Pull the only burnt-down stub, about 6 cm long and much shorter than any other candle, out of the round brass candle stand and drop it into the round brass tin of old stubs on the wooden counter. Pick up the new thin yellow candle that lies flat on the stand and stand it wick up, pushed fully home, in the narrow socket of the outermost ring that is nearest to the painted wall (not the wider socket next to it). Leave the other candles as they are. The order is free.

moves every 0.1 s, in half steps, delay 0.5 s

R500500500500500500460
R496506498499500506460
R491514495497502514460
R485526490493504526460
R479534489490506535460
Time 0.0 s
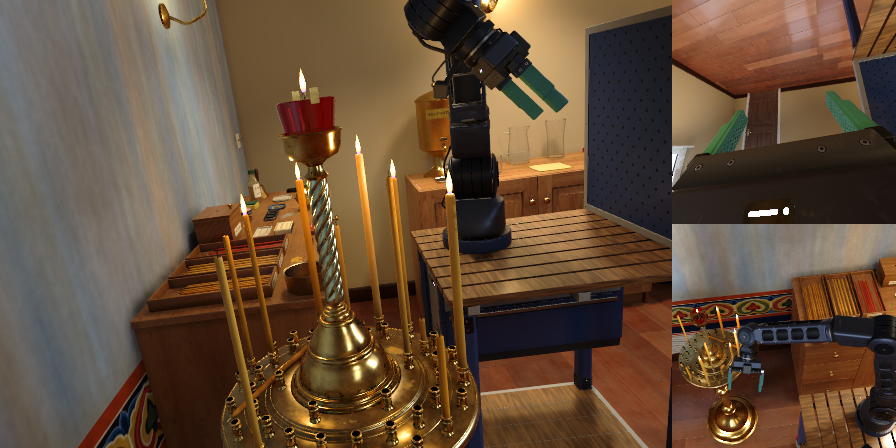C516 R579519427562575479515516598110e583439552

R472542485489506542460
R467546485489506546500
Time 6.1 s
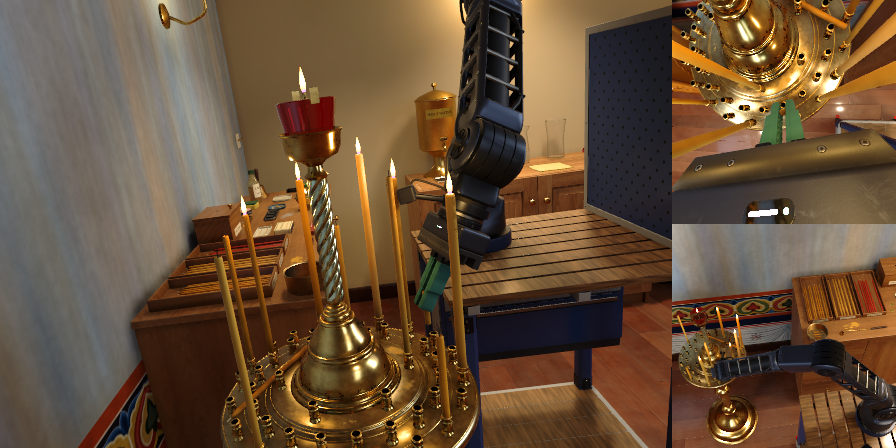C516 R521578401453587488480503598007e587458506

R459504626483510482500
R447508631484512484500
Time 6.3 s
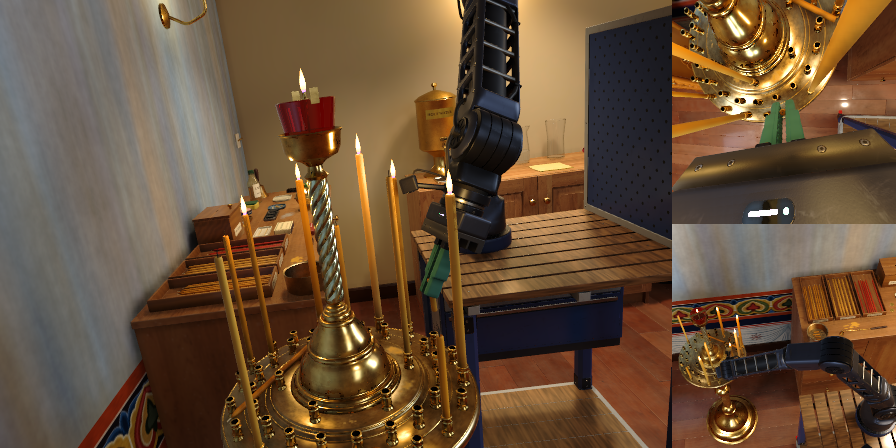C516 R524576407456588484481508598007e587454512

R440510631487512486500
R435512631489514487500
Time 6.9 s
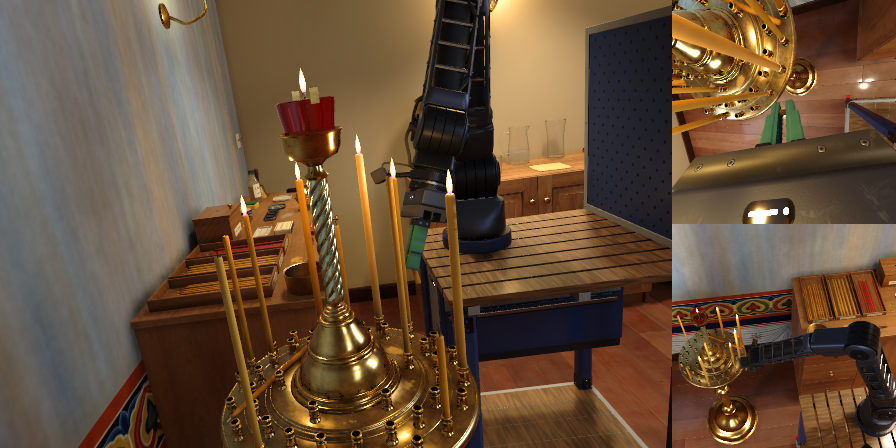C516 R519576435467590472490526596007e581442539

R427518631498520495500
R425518630500522496500
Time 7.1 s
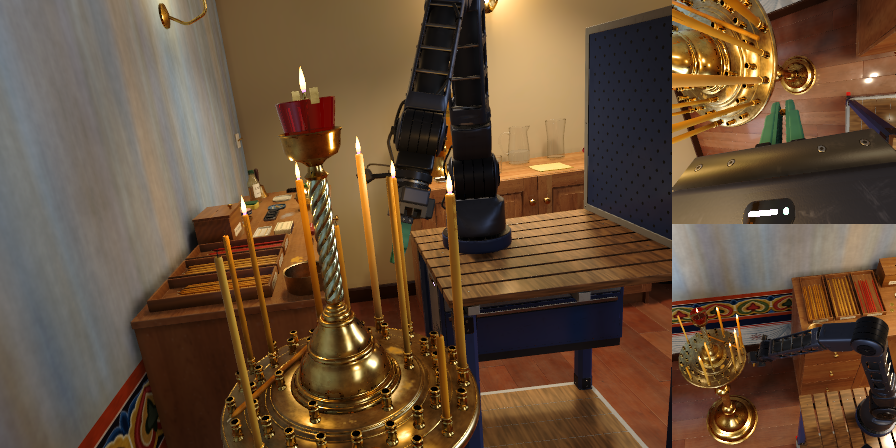C516 R515577442469591471493528596007e580442542

R424518632501522494500
R426520633501522494500
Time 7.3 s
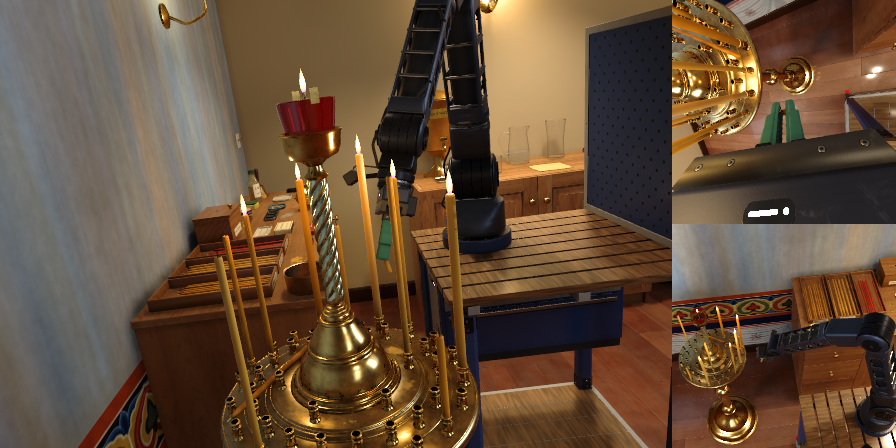C516 R510578453470591471498530595007e578440547

R426522633503522495500
R426524633503522495500
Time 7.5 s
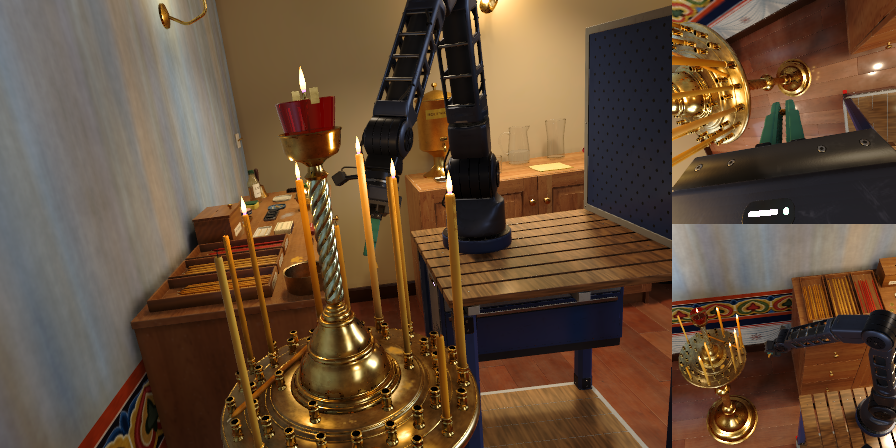C516 R504579463470591471503532595007e577439552

R426524633506524494500
R424526632507524492500
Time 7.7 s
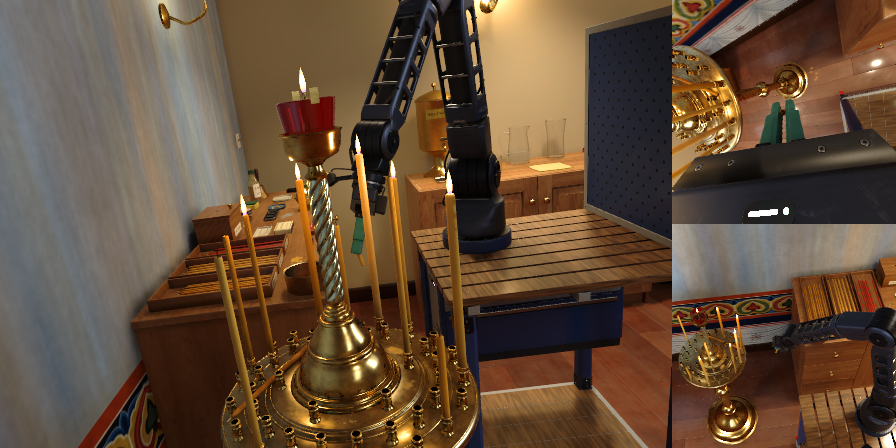C516 R498581473470591472509532594007e576439555

R427528631507524492500
R428532627507522490500
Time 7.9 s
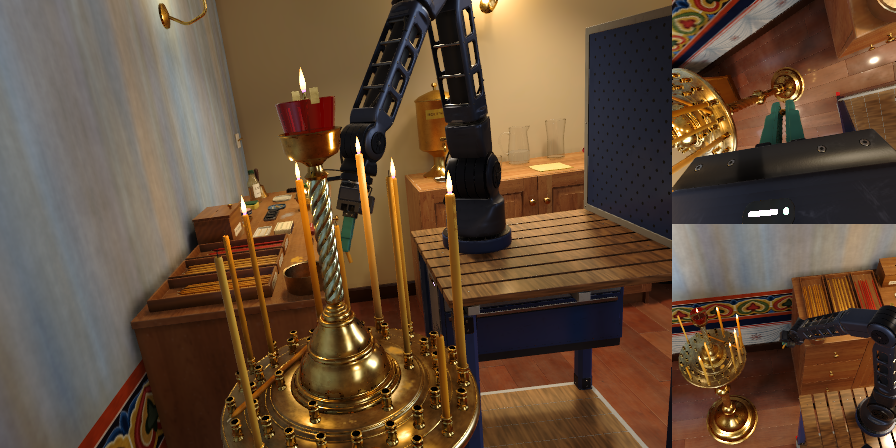C516 R492582483470592474515531594007e574438558

R433536623507522490500
R440542611507520490500
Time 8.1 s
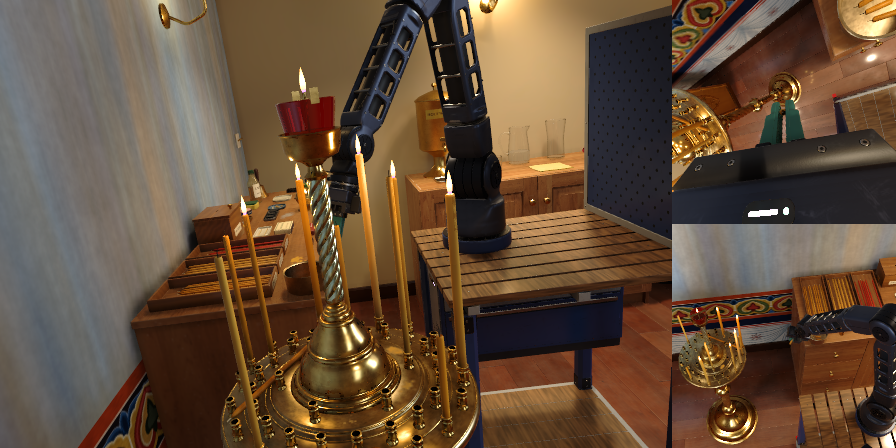C516 R486584494470592476521531593007e572438560

R449546593507518490500
R463544569506512494500
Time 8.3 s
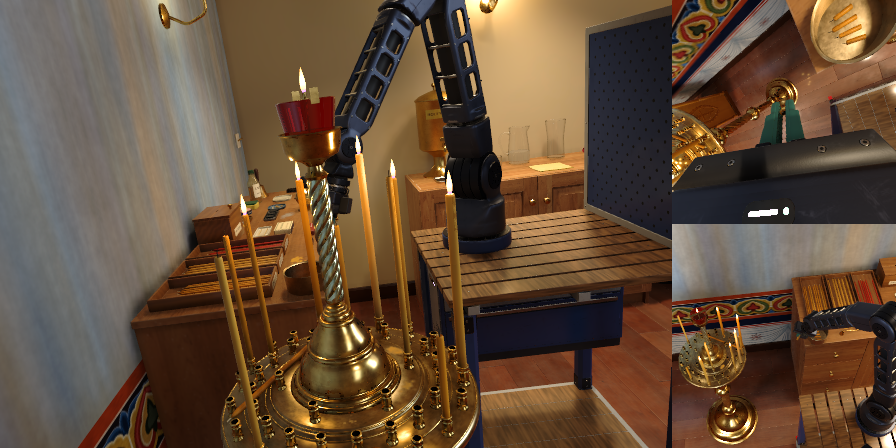C516 R481586504470593480528529592007e570439561

R475542546505508496500
R487528525
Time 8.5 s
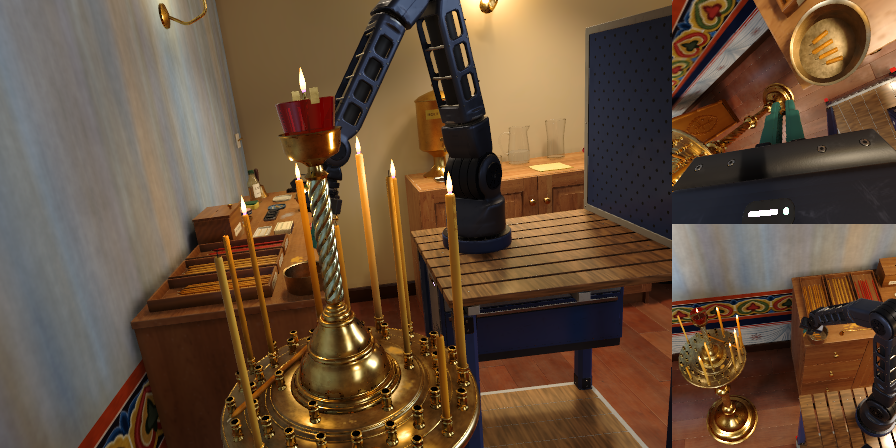C516 R475588514472594483534527590007e566439561

R493516512
hold
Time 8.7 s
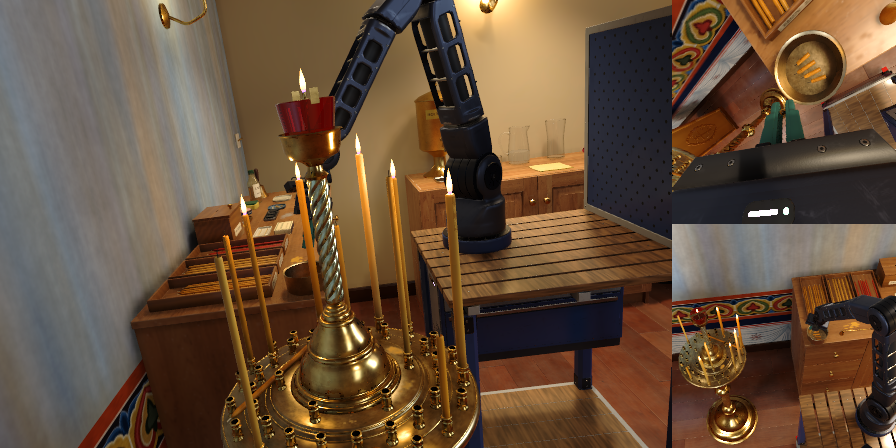C516 R470591523473595486540524589007e562440561

hold
hold
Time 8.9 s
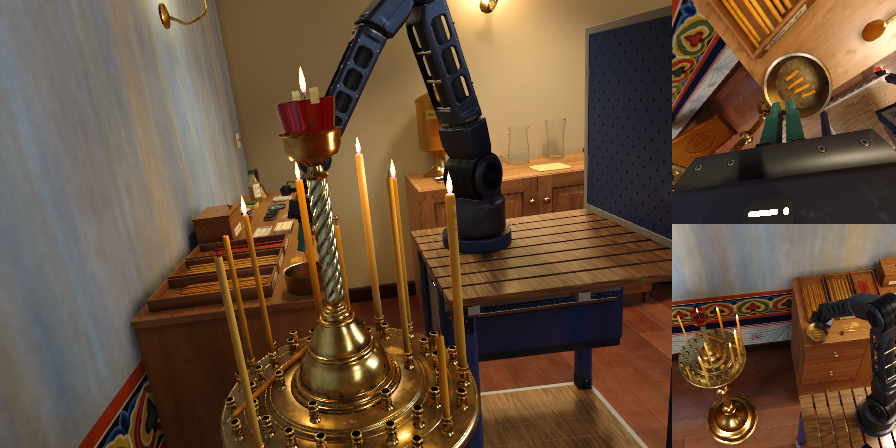C516 R466595530475596489544521587007e557442560

R500516500
R500530500
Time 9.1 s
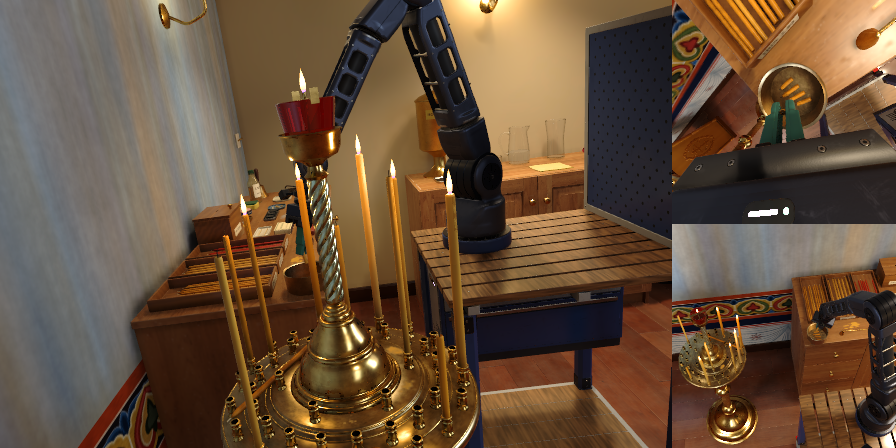C516 R465598532476597490546520587007e554443559

R500544500
R500548500
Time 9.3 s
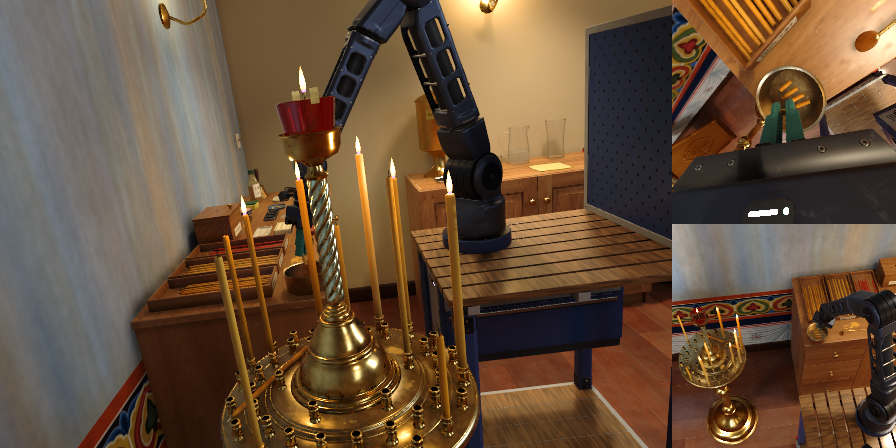C516 R465599533476597491546520587007e553443559

R500544500
R500536500500500500515
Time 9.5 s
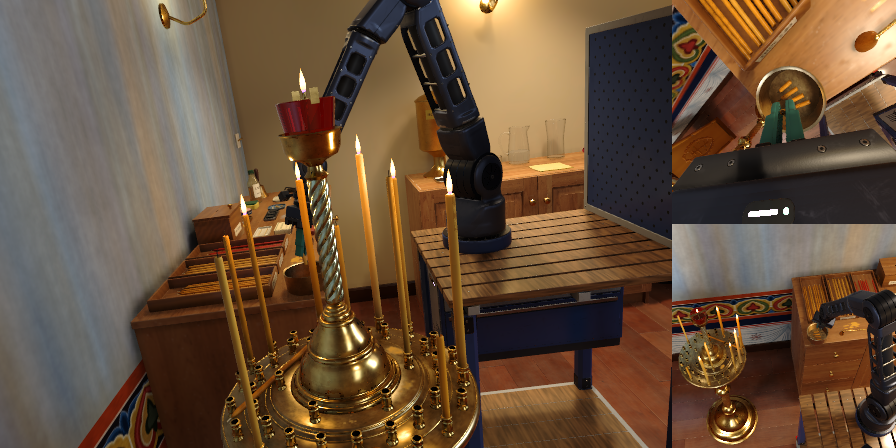C516 R465599533476597491546520587007e553443559

R502522501
R502512501
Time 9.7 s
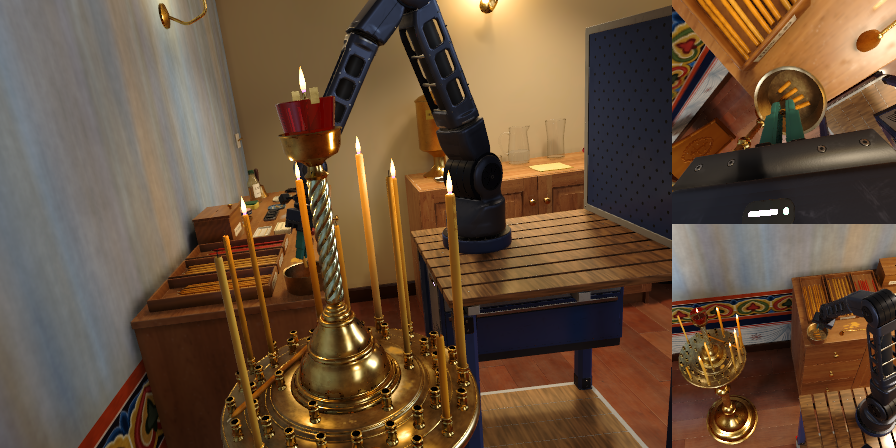C516 R465601533476597491546520587007e551444558

hold
hold
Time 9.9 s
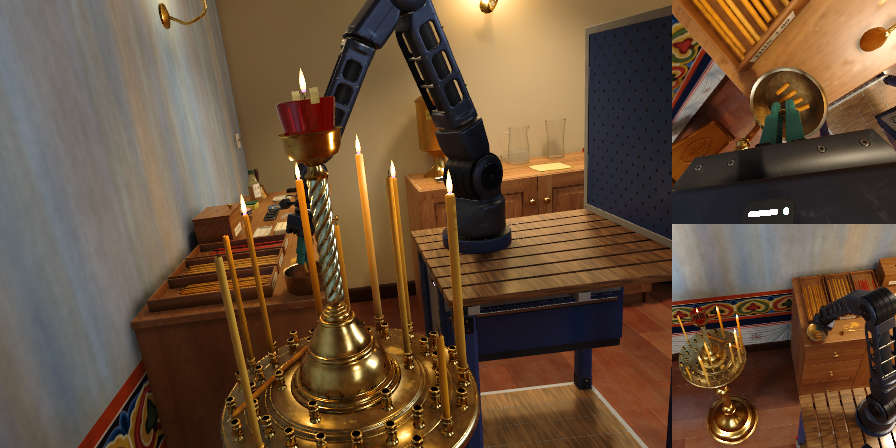C516 R464605533476597491546520587007e548445557

hold
hold
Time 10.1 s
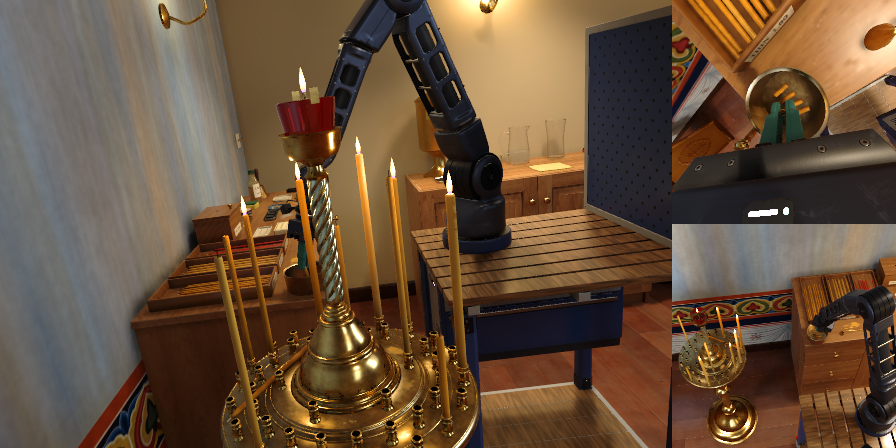C516 R464608533476597491546520587007e545446557

hold
hold
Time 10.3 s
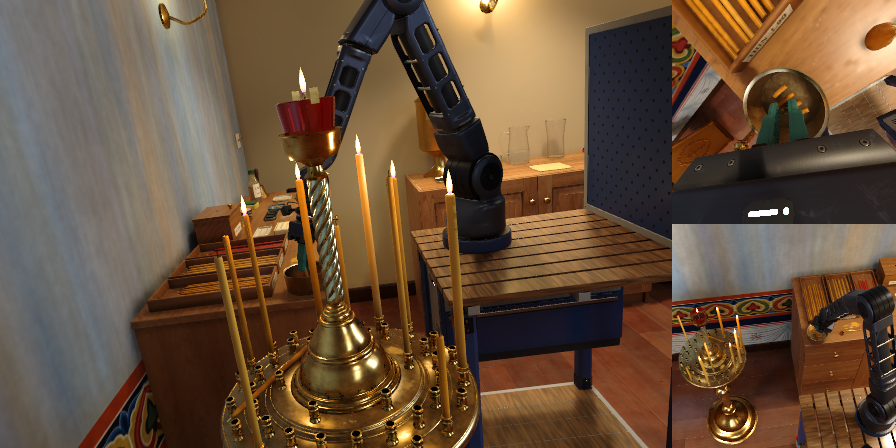C516 R465609533476597491546520587021e544447556

hold
R499480486499496502500
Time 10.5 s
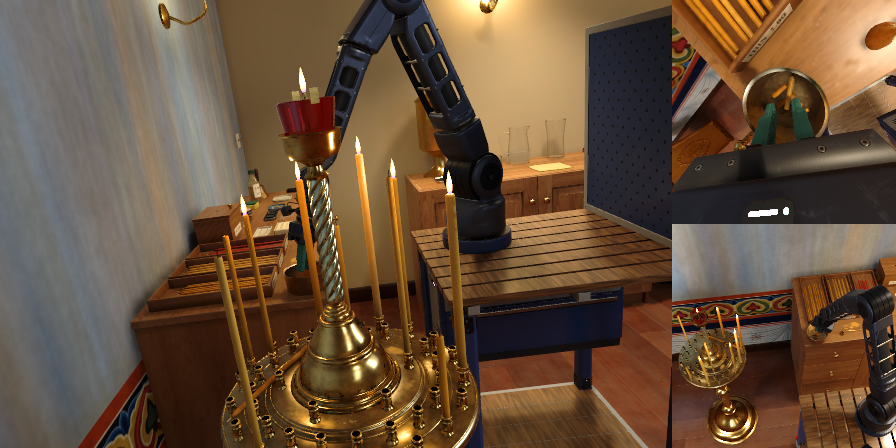C516 R465609533476597491546520587022e544447556

R498462470499490502500
R499448440499482506500
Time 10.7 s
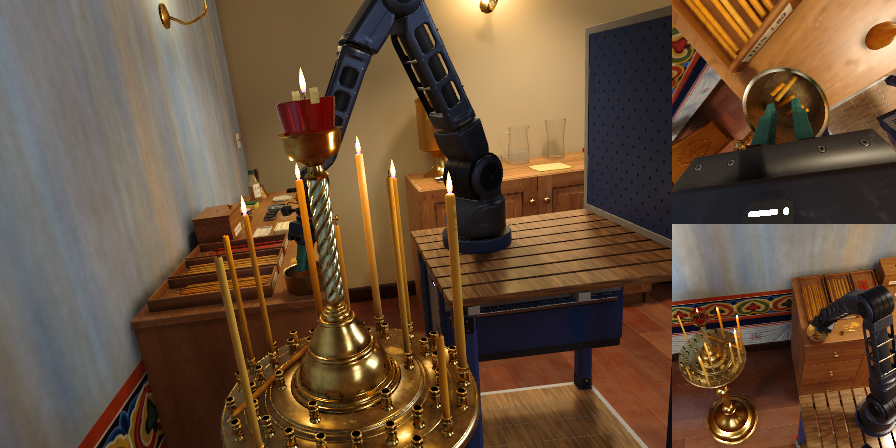C516 R465609533476597491546520587022e544447556

R498444415498474508492
R499448388497464510500
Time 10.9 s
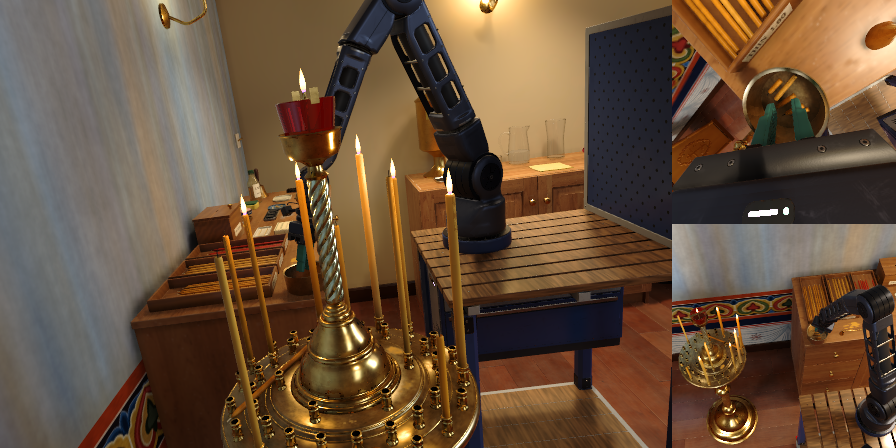C516 R465609533476597491546520587022e544447556

R498452369497458510500
R499458356497452510500
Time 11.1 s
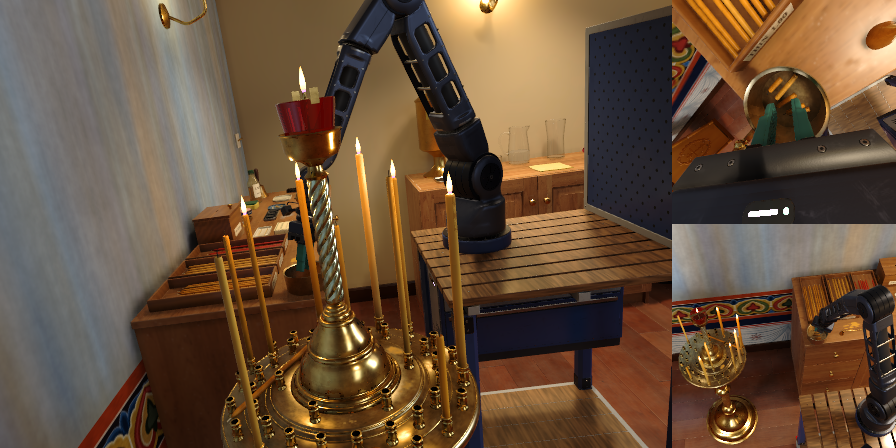C516 R465608532476596490545520587022e544447556

R498460349495450509500
R499466347496450507500e487510477
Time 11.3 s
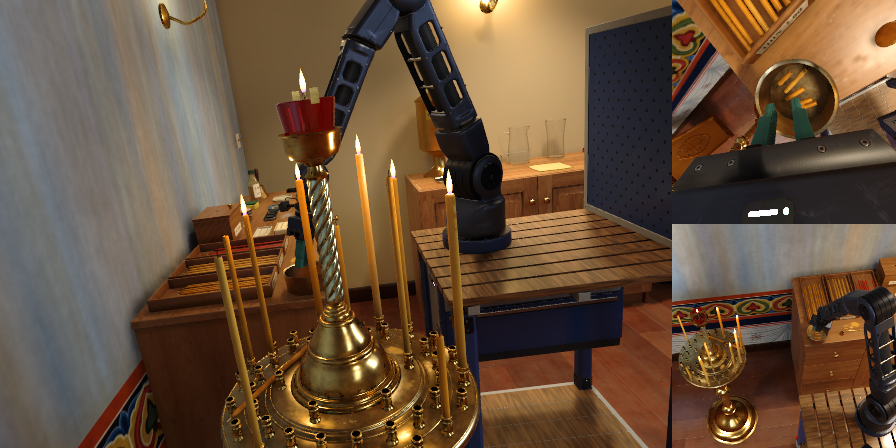C516 R464604528475596489540521589022e547445557

R497468346494450506500e479512475
R498470344495450504500e470518472
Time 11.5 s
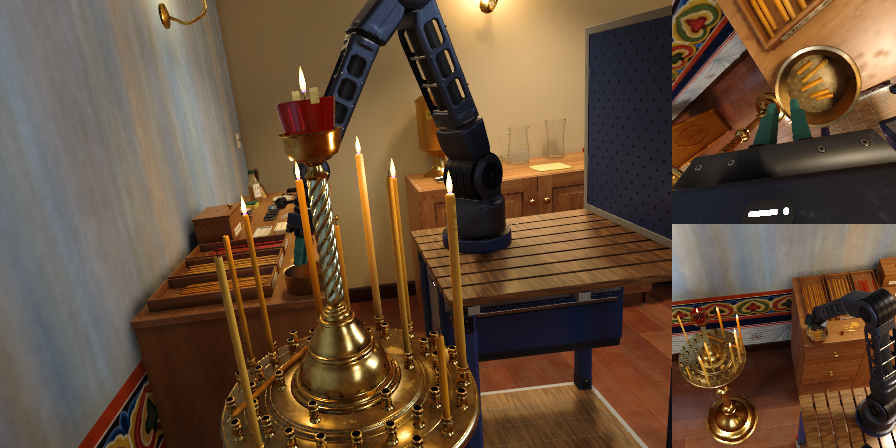C516 R464600519473595486531523592014e550444556

R497470346496448503500
R497472346497448501500
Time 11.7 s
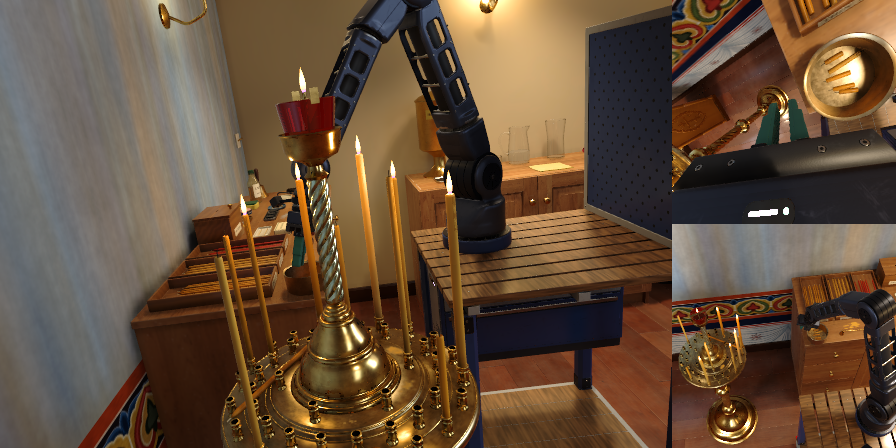C516 R464596508473595482518524595014e551444555

R498474349496446498500
R499474351496448495500
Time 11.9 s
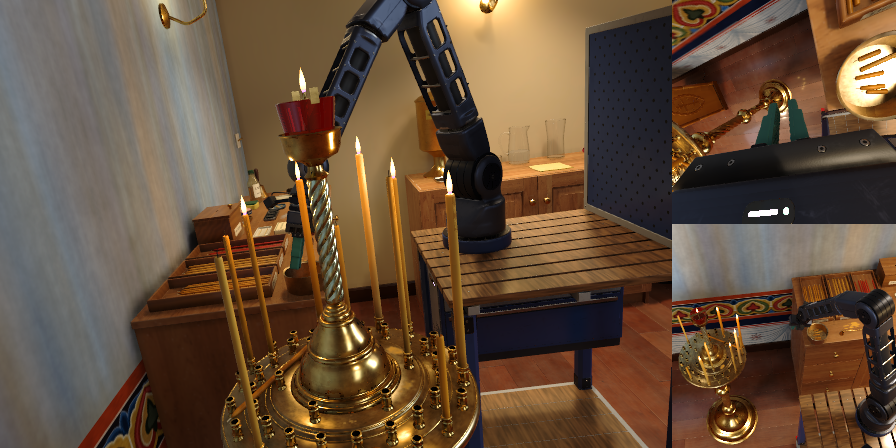C516 R464594496474594477505525597014e550445554

R499476356495448493500
R499476360497448489500
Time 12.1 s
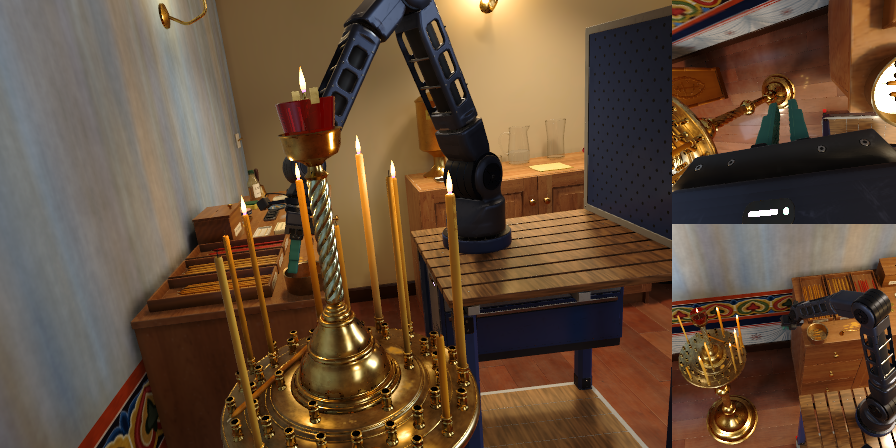C516 R464591484476593473491526596014e549446551

R497478367496448486500
R500480370497448485500
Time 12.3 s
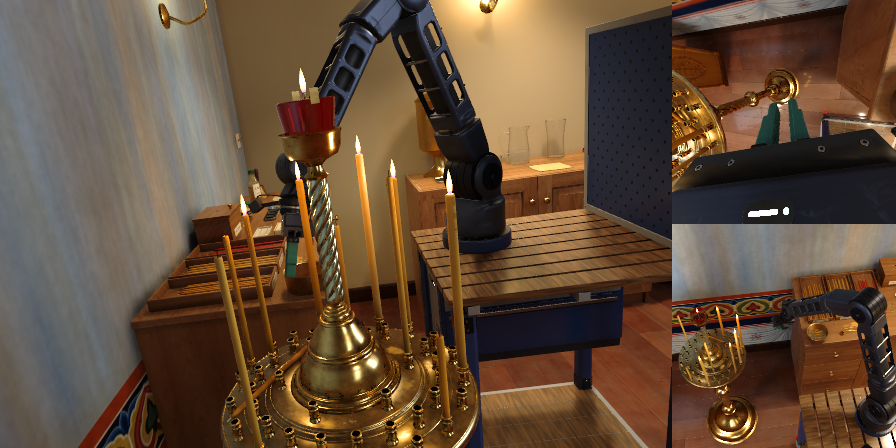C516 R463589471480593469478526594014e545448549

R503484377496450482500
R508488386497452480500
